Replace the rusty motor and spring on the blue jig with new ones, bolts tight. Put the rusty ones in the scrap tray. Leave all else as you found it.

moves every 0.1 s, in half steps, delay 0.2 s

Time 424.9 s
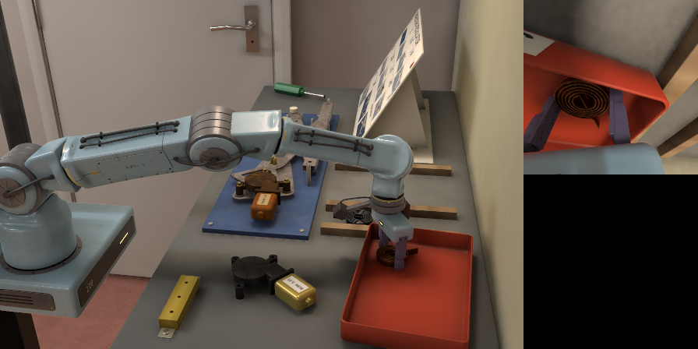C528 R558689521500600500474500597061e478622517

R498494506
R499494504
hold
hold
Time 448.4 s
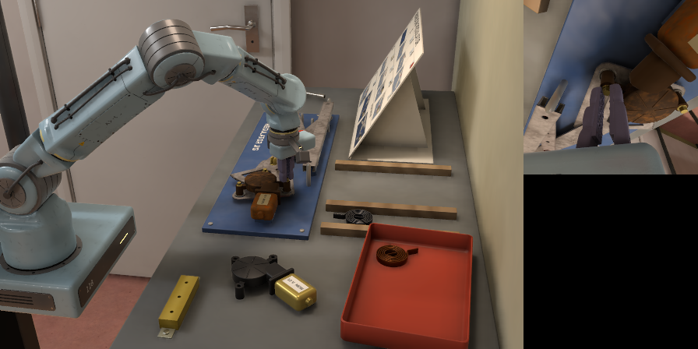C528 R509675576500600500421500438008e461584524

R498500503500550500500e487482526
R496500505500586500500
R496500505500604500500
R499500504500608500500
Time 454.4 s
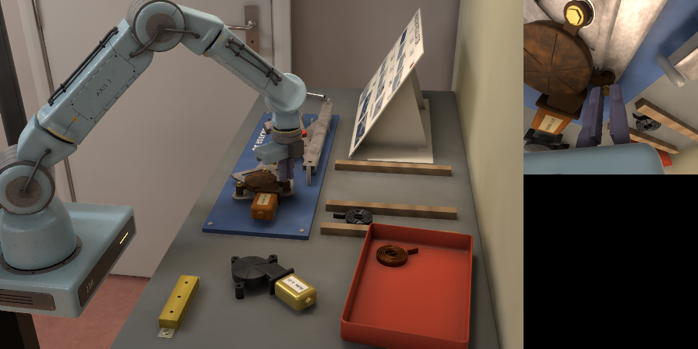C528 R511676577500600500579500561008e450575552

hold
hold
hold
R499500502500450500500
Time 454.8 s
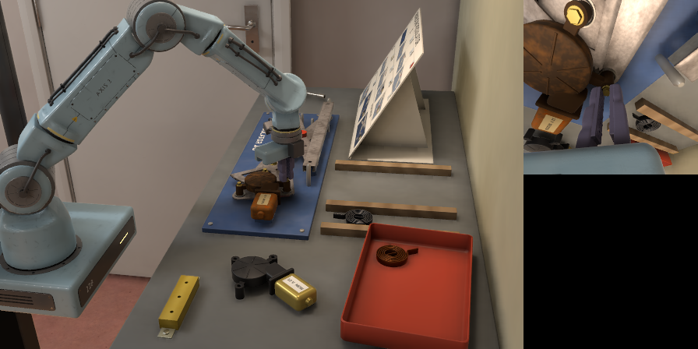C528 R511676577500600500579500562008e450575552

R498500503500402500500
R496500502500384500500
R497500500499382502500
R497500500499384502500
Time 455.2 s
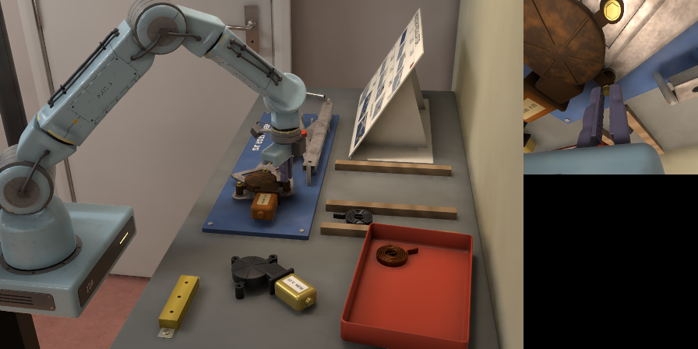C528 R511676577500600500542500591008e451575549

R497500500500386500500
R498500499500388500500
R498500499500388500500e514510463
R500500497500390500500
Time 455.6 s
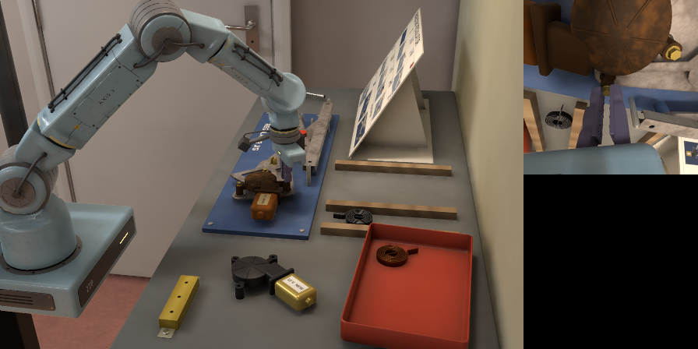C528 R510675577500600500457500590008e454576542

R500500497500392500500
R500500497500394500500
R500500497498392499500
R502500497498394499500
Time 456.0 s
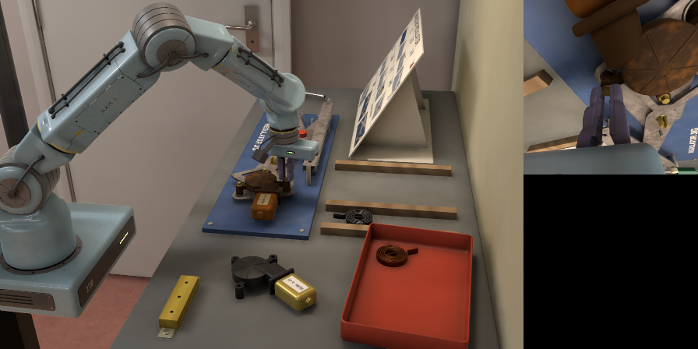C528 R509675577500600500404500528008e456579534

R502500497500396500500
R502500497500406500500e511516473
R501500498500444500500
R500500500500482500510
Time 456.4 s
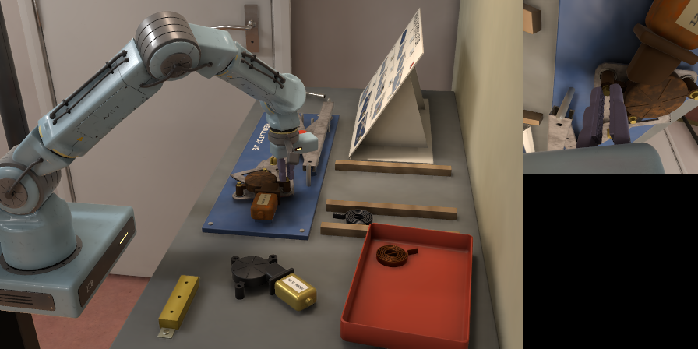C528 R509675576500600500416500445008e459582527

R500500500498498499504
R500500500500510500500
R499500502500550500500
R498500503500588500500
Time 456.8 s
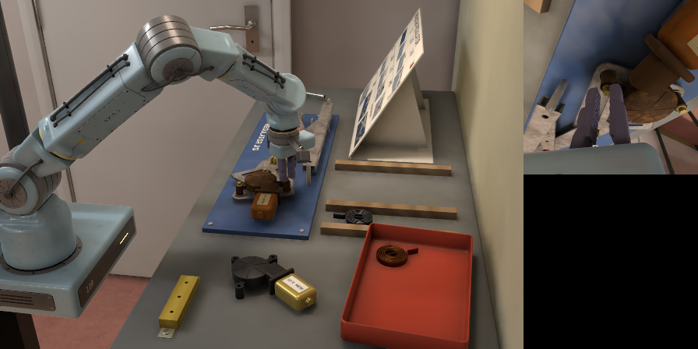C528 R510675576500600500421500439012e459582526

R496500505500602500500
R498500506500604500500
R501500506500606500500
R502500507500606500500e490490525
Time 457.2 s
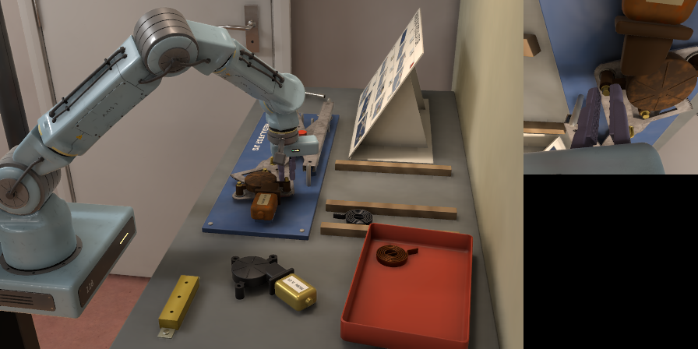C528 R509675576500600500400500499012e458580530

R502500504500606500500
R503500502500606500500
R503500502500604500500
R504500501500598500500
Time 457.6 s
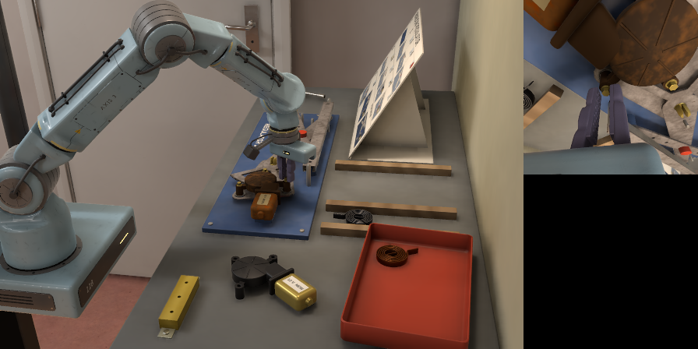C528 R509675577500600500430500571012e456578537

R504500501500568500500
R503500500500536500488
hold
R501500498500502500500
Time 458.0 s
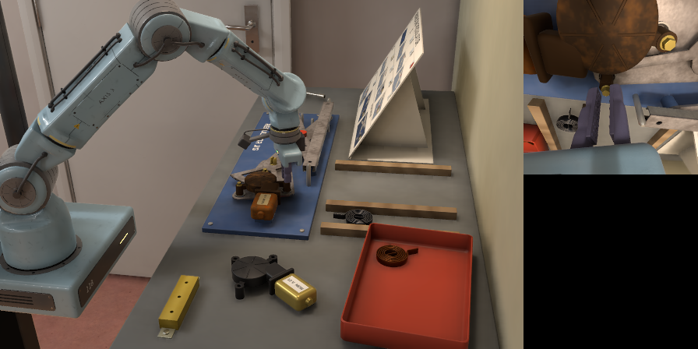C528 R510675578500600500485500599011e453576543

R500500500
hold
hold
R500500500500490500500
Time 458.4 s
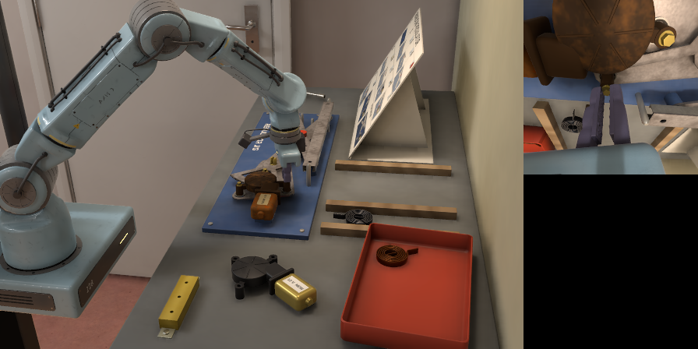C528 R510675577500600500487500599008e453576543

R498500499500448500500
R496500499500406500500
R497500498500390500500
R497500498500390500500
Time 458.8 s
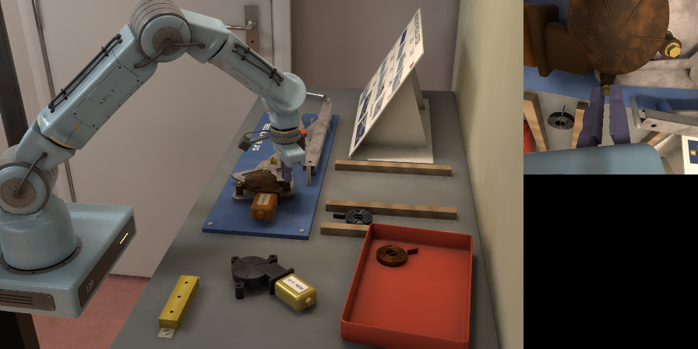C528 R510675577500600500460500592008e454577542

R498500496500390500500e514512463
R498500496498392499500
R501500496498392499500
R501500496500392500500
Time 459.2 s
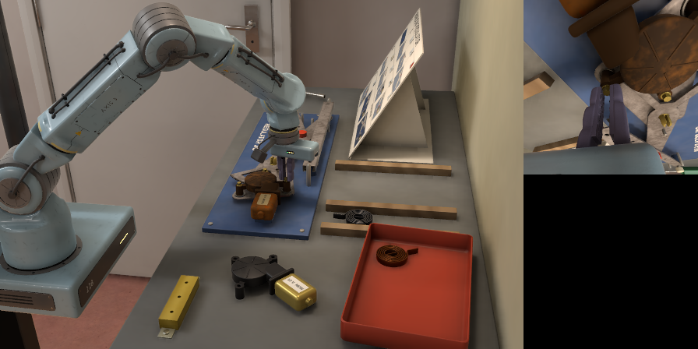C528 R509675577500600500405500532008e456579534

R501500496500400500500
R502500497498410499500
R502500497498436499500
R501500498500472500500
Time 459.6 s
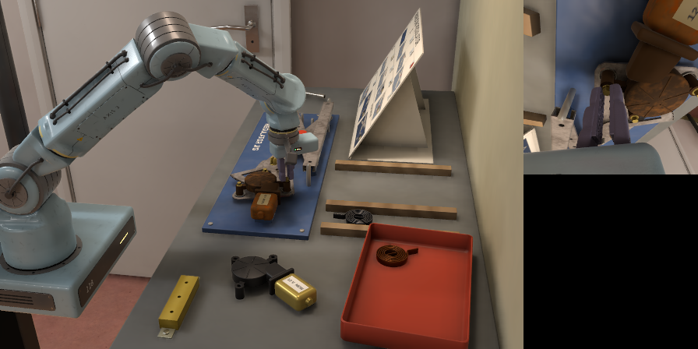C528 R509675576500600500410500456008e459581528

R501500498500494500510
R501500498498500499504
R500500500498524499500
R498500503500564500500e494494511
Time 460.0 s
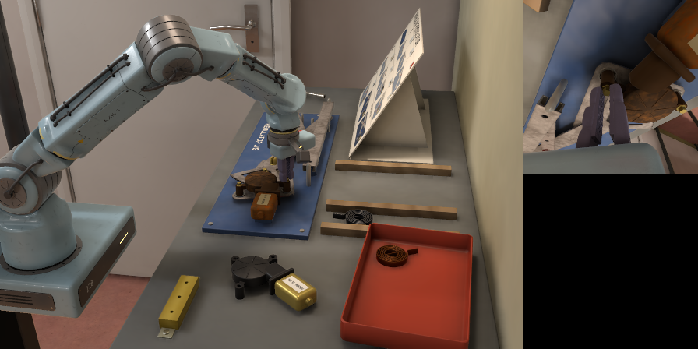C528 R510675576500600500421500439011e460582526

R496500505500594500500
R499500504500606500500
R499500507500602500500
R502500504500578500500
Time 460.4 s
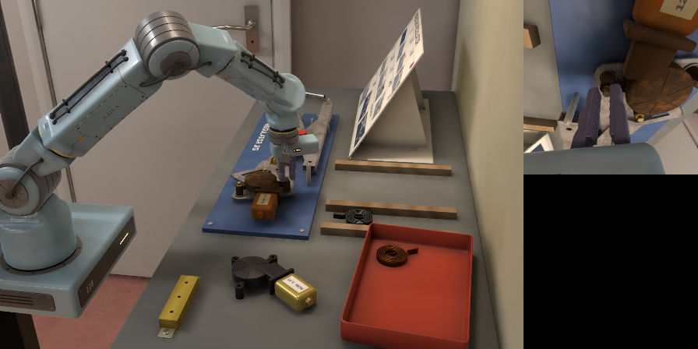C528 R509675576500600500400500496012e458580530

R503500502500550500488
R503500500501524498500
hold
R501500498500500500500
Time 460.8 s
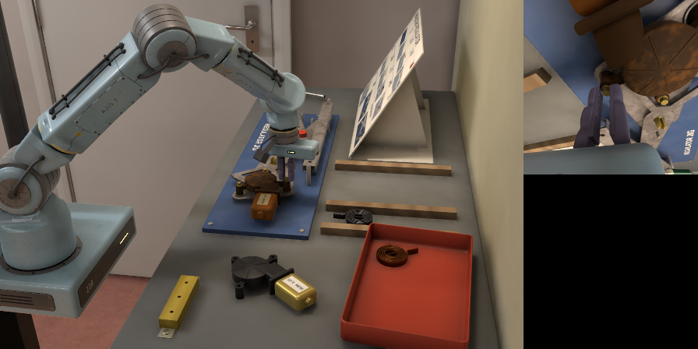C528 R509675577500600500407500538008e456579534

hold
hold
R501500498500492500500
R501500498500454500500
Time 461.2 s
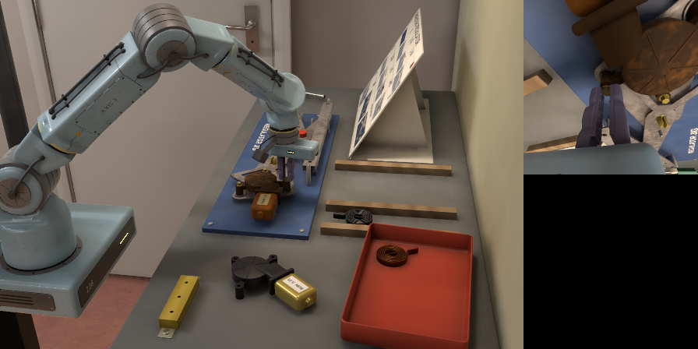C528 R509675577500600500407500538008e456579534

R501500496500414500500
R501500496500396500500
R501500496498394499500
R502500497500424500500
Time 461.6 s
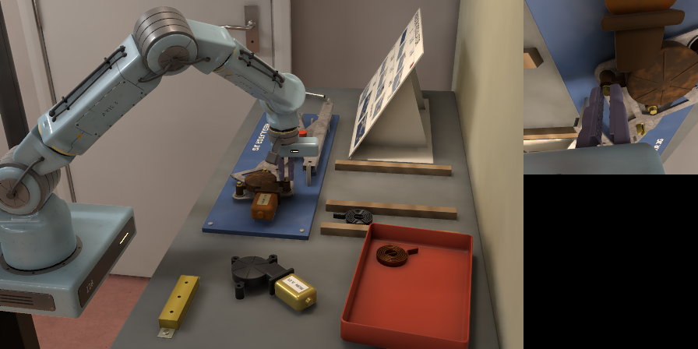C528 R509675576499600500401499486008e458580530

R501498498500466500500
R501496498
R501492498
R503490500
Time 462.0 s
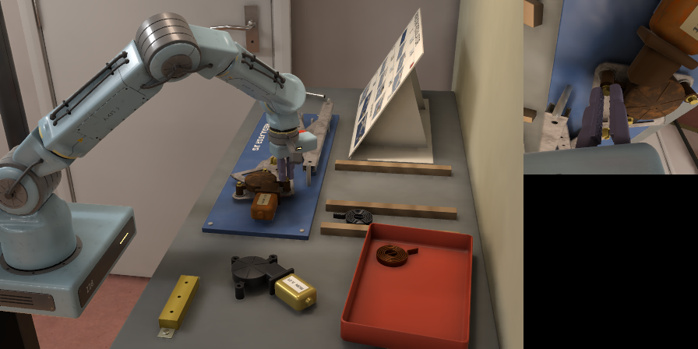C528 R509675576500600500412500453008e459582528

hold
hold
R500496500
R500500500501500498510
R500500500500500500504
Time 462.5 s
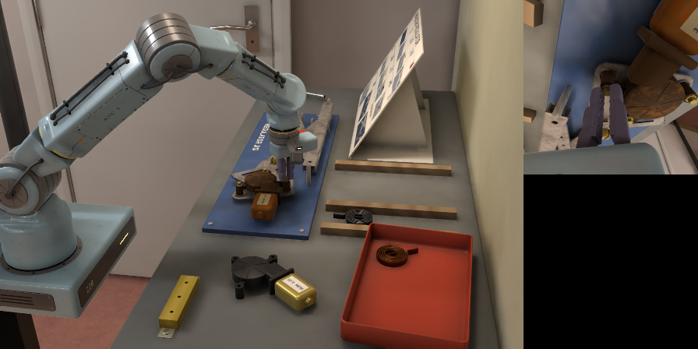C528 R509675576499600500412499453008e459582527

R500500500500508500500
R499502502500544500500e498496506
R498500503500584500500
R498500506500604500500
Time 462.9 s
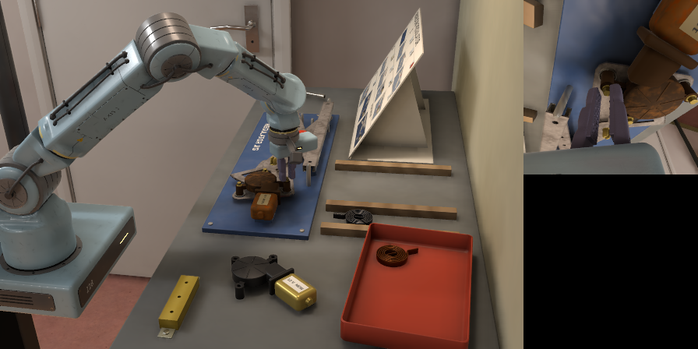C528 R509675576499600500411500455012e459581528

R499500507500606500500
R501500506500608500500
R502500504500610500500
R503500505500610500500
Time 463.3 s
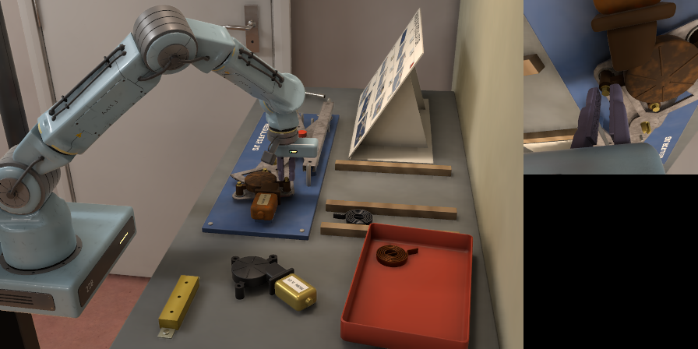C528 R509675577500600500406499535012e456578535

R505500504500614500500e491494531
R506500502500614500500
R506500499500614500500
R504500501500614500500
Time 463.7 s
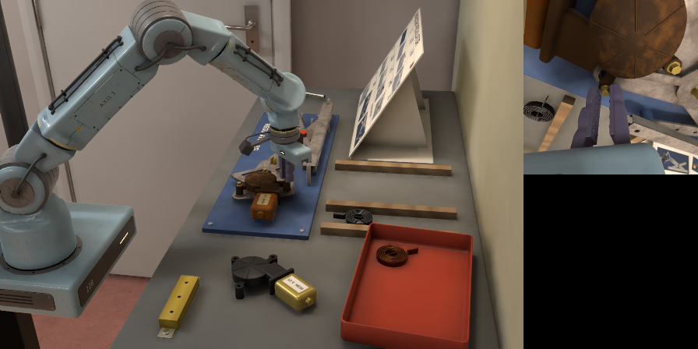C528 R510675578500600500455499589012e454577540

R506500499500614500500
R504500498500614500500
R504500495500614500500
R501500496500592500500
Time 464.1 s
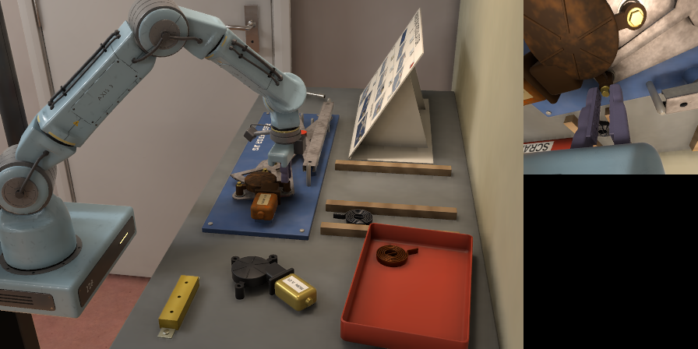C528 R511676578500600500539500592012e452576548

R501500498502552501488
R500500497502524501500
hold
R500500500
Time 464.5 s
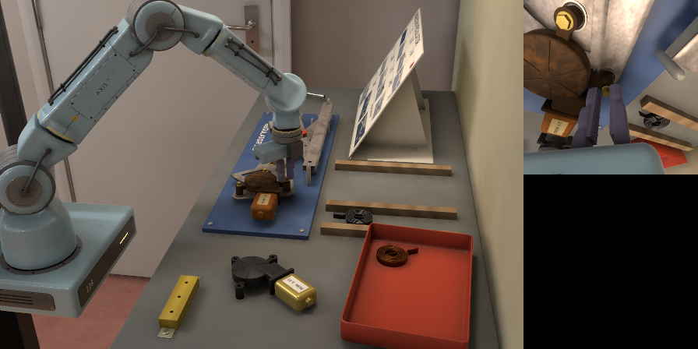C528 R511675577500600500588500548008e450575554

hold
hold
hold
R500500500500470500500e507502485
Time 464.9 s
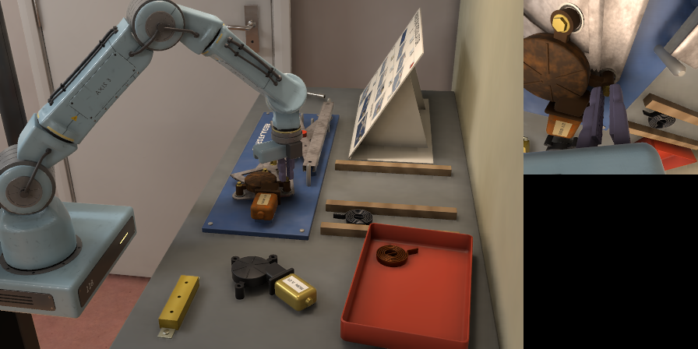C528 R511675577500600500589500546008e450575554

R499500502498422499500
R498500503498394499500
R498500503498388499500
R497500500498384499500
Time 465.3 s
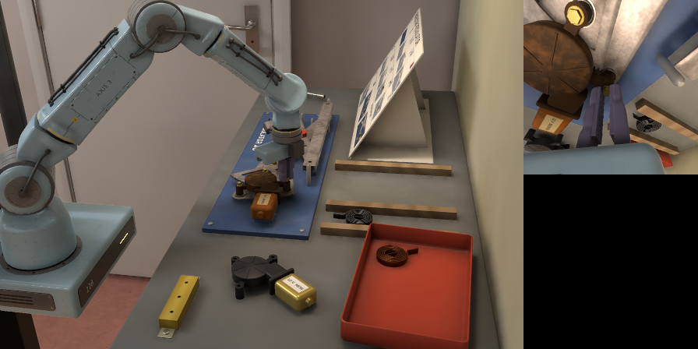C528 R511675577500600500572500569008e451575551

R497500500500384500500
R497500500498386499500
R498500499498388499500
R498500499500388500500e512510461
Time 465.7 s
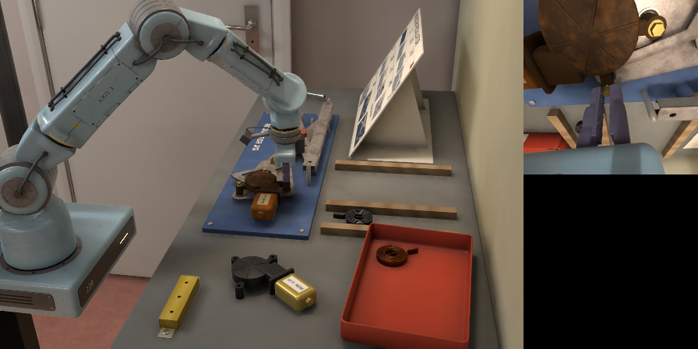C528 R510675577499600500494500600008e453576543

R498500499500390500500
R500500497500392500500
R500500497500390500500
R500500497500392500500
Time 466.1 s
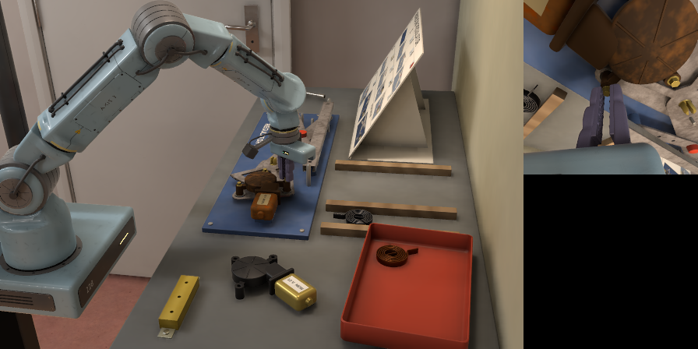C528 R509675577499600500415500553008e456579534

R501500498500394500500
R502500497500400500500
R501500498500412500500
R501500498500432500500
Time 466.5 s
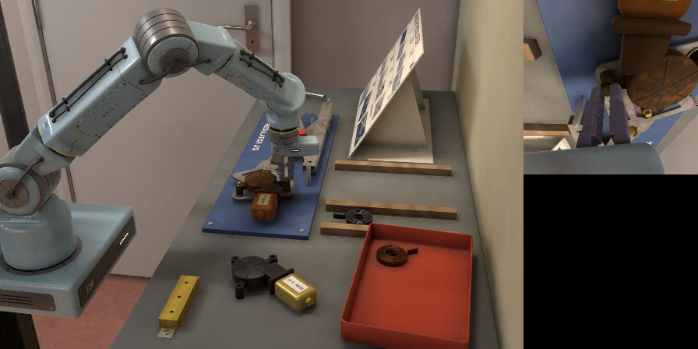C528 R509675576500600500403500475008e459581528

R500500500500464500500
R500502500500490500510
R500502500500500500504
R500500500500514500500
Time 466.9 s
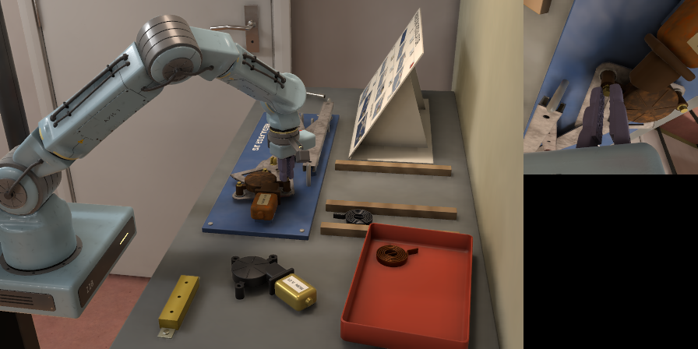C528 R510675576500600500421500438008e459582526

R498500503500552500500e498494506
R495500503500588500500
R498500503500602500500
R499500504500606500500
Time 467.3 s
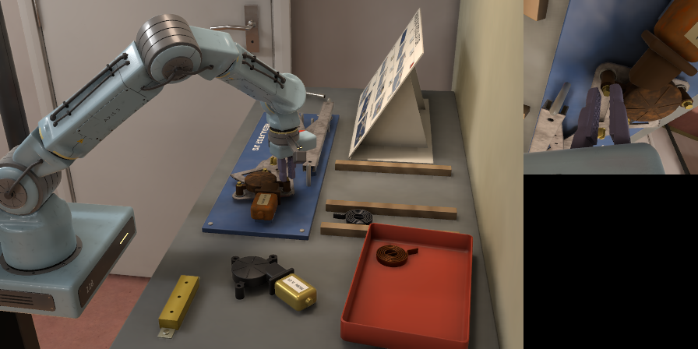C528 R509675576500600500412500453012e459582527

R502500504500588500500
R503500502500558500488
R503500500500530500500
hold
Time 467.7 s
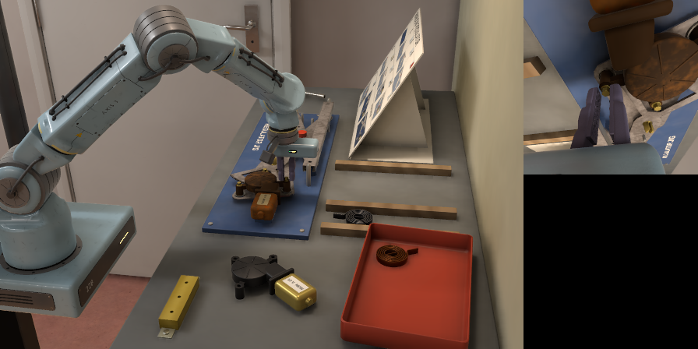C528 R509675577499600500403499525012e457579533

R503500500500502500500
hold
hold
hold
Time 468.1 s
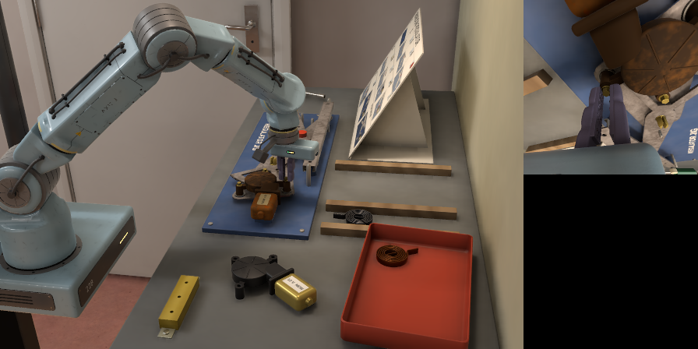C528 R509675577499600500408499538009e457579534

R501500498500466500500
R501500496500422500500
R501500496500398500500
R502500494500390500500
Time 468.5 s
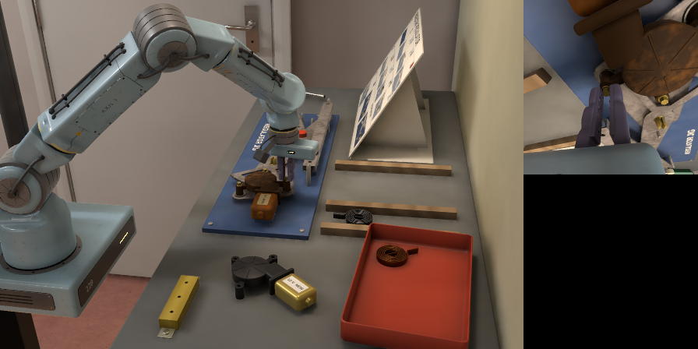C528 R509675577499600500404499530009e457579533

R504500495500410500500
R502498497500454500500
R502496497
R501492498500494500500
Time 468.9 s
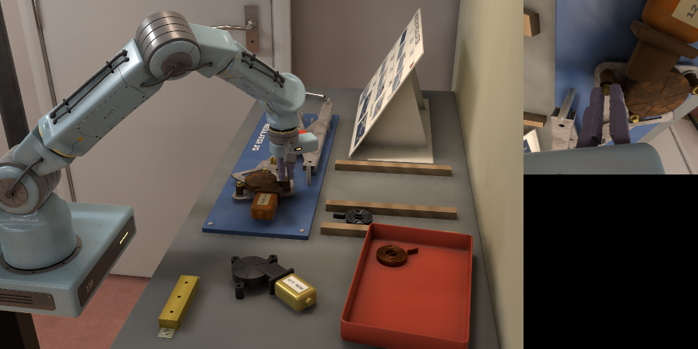C528 R509675576500600500410499456008e459581528

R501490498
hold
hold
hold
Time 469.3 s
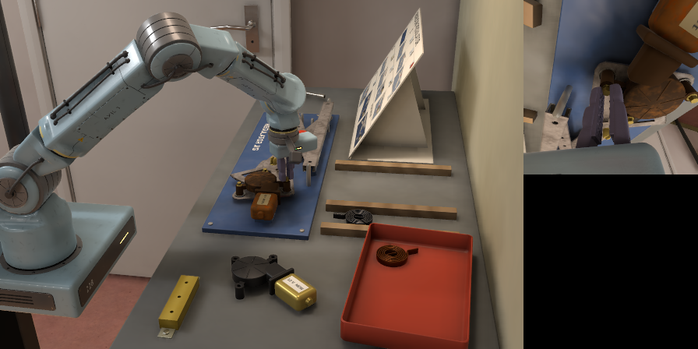C528 R509675576499600500411499454007e459581528

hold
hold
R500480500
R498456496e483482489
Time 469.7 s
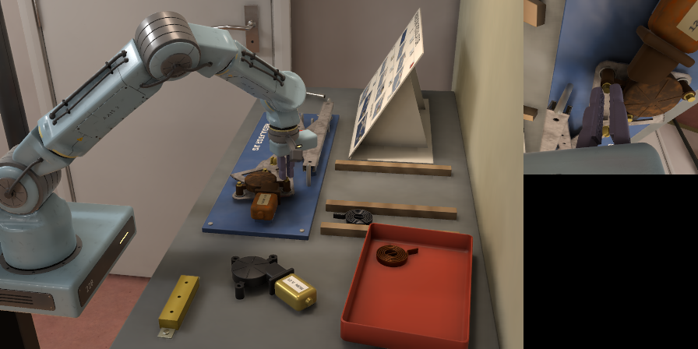C528 R509674576500600500412499453008e459581527

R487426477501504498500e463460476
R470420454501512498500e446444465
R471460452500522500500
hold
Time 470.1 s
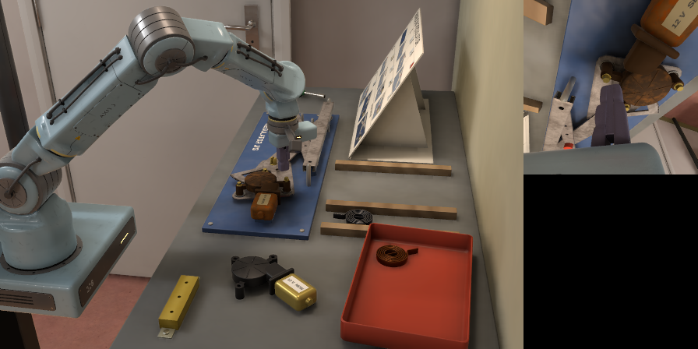C528 R508665574500600500411500454000e455577525

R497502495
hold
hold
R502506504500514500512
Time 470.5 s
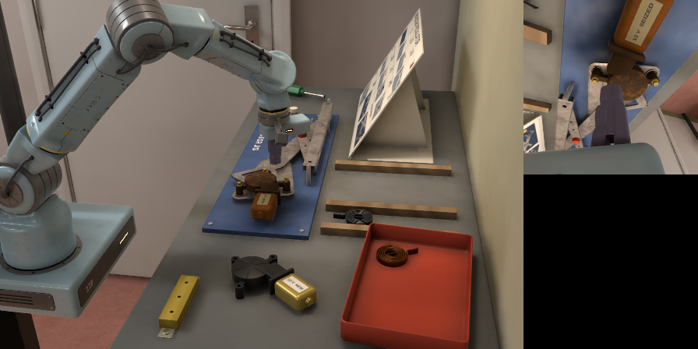C528 R505661568500600500407500463000e449571521

R506514512500532500500
R510522520500554500500
R513528528500574500500
R515534532500582500500
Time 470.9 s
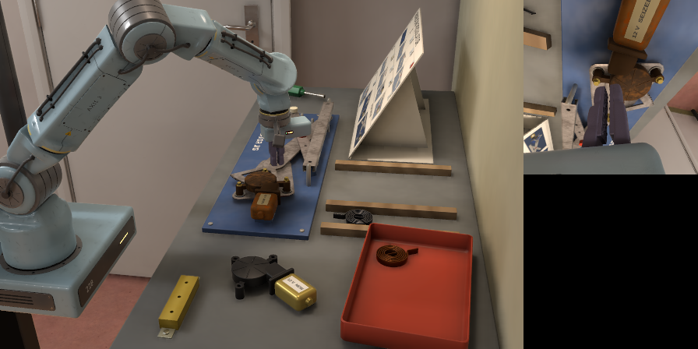C528 R505662569500600500403500474010e450572523

R515534530500580500500
R511524521500562500500
R506514515500542500500
R502508507500520500500
